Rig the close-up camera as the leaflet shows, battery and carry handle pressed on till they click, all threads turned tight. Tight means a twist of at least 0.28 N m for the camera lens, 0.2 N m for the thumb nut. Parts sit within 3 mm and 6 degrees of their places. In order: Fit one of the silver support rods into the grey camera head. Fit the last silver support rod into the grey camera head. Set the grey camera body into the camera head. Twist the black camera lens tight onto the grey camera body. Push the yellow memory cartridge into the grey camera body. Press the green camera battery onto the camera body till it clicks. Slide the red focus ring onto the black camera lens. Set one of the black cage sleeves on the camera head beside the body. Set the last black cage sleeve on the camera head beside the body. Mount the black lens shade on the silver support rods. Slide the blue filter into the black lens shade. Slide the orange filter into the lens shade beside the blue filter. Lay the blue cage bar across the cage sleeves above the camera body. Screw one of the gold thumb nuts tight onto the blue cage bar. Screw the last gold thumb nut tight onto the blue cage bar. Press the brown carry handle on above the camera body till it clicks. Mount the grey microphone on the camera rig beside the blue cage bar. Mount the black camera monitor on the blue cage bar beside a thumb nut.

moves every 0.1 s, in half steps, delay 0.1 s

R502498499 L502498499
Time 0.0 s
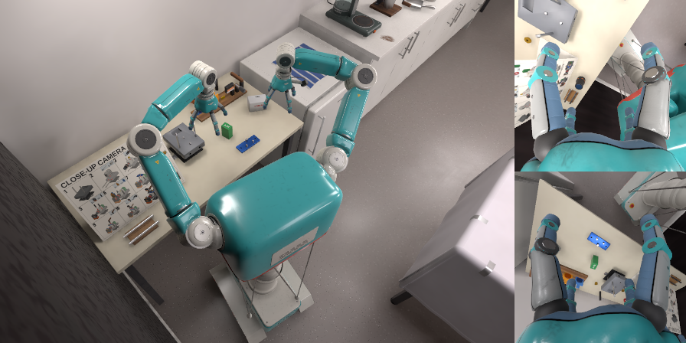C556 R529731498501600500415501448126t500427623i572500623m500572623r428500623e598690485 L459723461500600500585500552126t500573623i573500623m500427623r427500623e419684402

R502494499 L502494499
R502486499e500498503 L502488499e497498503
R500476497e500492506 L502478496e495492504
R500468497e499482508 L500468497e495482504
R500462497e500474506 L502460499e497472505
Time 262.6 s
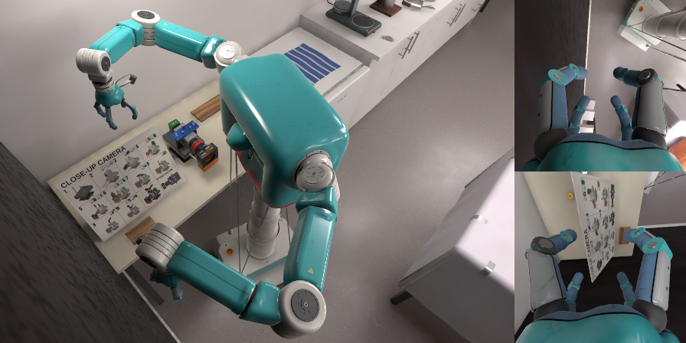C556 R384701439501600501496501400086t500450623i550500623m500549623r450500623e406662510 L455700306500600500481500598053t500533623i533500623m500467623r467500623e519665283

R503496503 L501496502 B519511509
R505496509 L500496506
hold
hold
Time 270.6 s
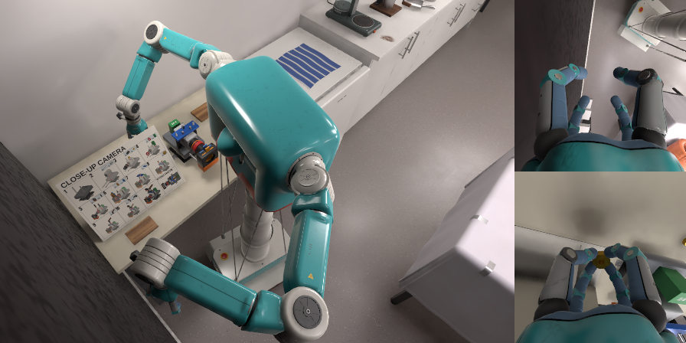C556 R377780485499600501596500526018t500486622i517500622m500518622r485500623e411684530 L453700301500600500477500597053t500533623i533500623m500467623r467500623e520665280

R502388501
R502388501
R502388499
R500392500
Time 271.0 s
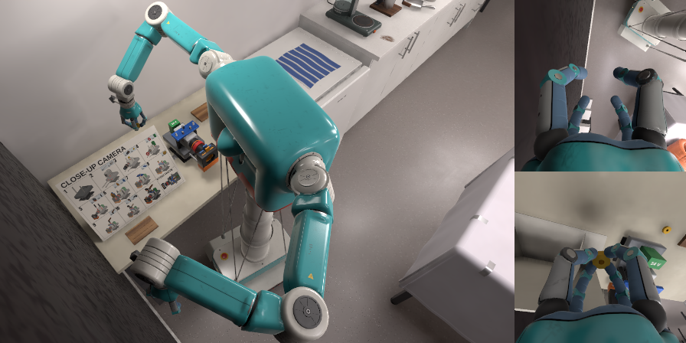C556 R377757485499600501596500526018t500486622i517500622m500518622r485500623e415669535 L453700301500600500477500597053t500533623i533500623m500467623r467500623e520665280

R500406500
R502428501
R502458501
hold
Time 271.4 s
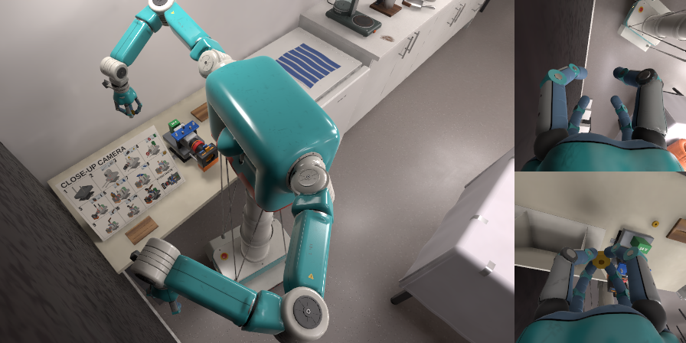C556 R377739485499600501596500526018t500486622i517500622m500518622r485500623e419659537 L453700301500600500477500597053t500533623i533500623m500467623r467500623e520665280

hold
hold
hold
hold
R501500502
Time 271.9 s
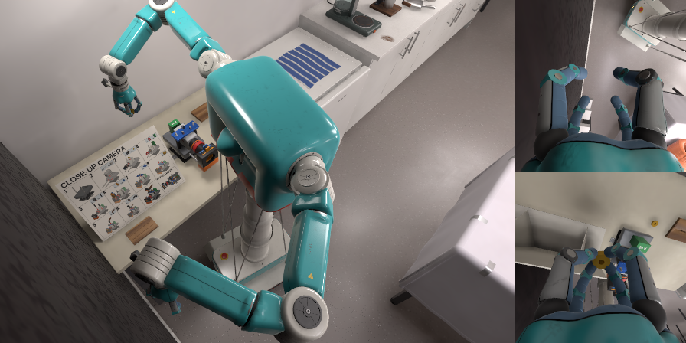C556 R377738485500600501596500526018t500486622i517500622m500518622r485500623e420658537 L453700301500600500477500597053t500533623i533500623m500467623r467500623e520665280

hold
hold
hold
B499500497
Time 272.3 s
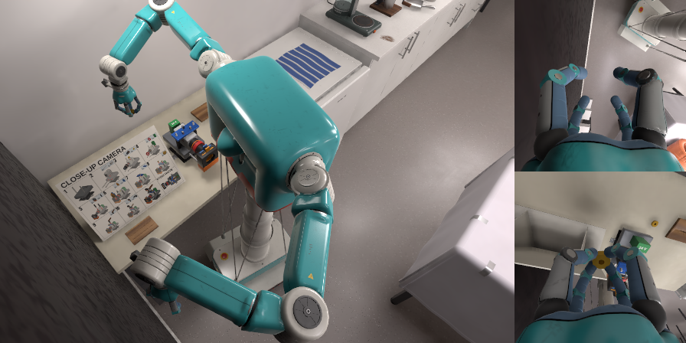C556 R377739485500600501596500526018t500486622i517500622m500518622r485500623e419658537 L453700301500600500477500597053t500533623i533500623m500467623r467500623e520665280

B497500487
B494500472
R506496505 L502496506 B491500457
B489499446
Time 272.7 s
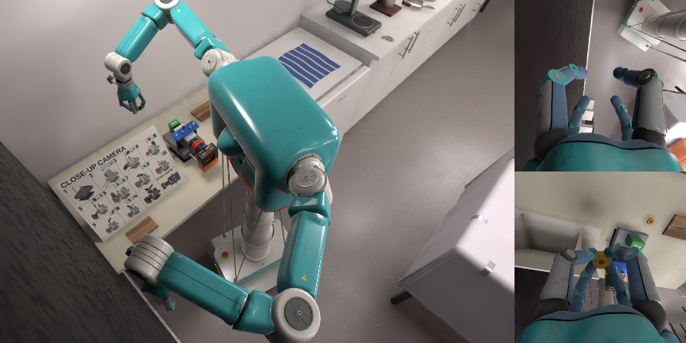C556 R384739494500600501598500520018t500486622i517500622m500518622r485500623e430658543 L447700305500600500484500599053t500533623i533500623m500467623r467500623e513665280

R503498503 B487497436
B485496427
R501498502 L497500499 B484495418
L501498502 B484494414
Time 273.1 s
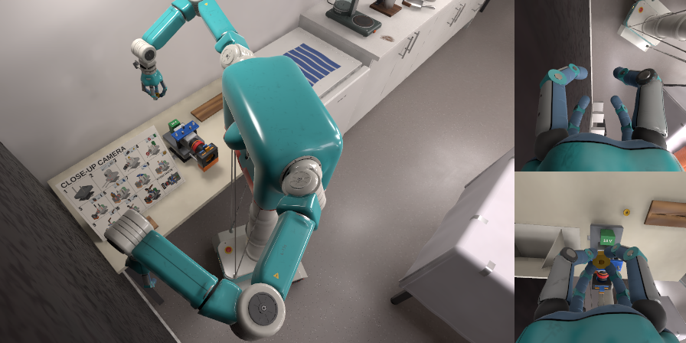C556 R402739513500600501600500505018t500486622i517500622m500518622r485500623e450658553 L436700317500600500498500600053t500533623i533500623m500467623r467500623e500665282

B485492413
B486490414
B488489418
B491487429
